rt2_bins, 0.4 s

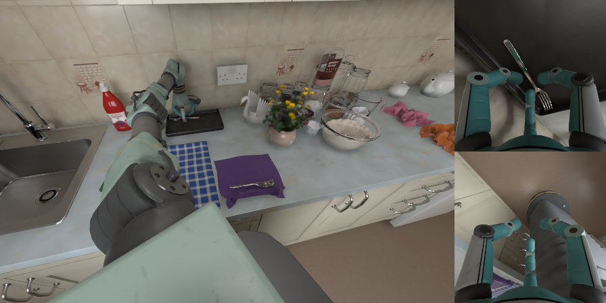R 356 -171 1020, 0 0 -100, -100 0 0, 37, tips 0 -26 147, 23 13 146, -24 14 147. L 317 801 923, 4 7 -100, -42 -90 -8, 28, tips 0 22 133, 19 -11 132, -19 -11 133. Base. Head 55 45. Camera 71 69 1413, 40 58 -71, 82 -57 0

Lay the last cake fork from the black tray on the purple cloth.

0 128 128 128 128 128 128 188 128 128 128 128 128 128 128 128 128 128 128 125 128 128 128 205 128 128 128 128 128 128 128 128 128 128 128 128 128 128
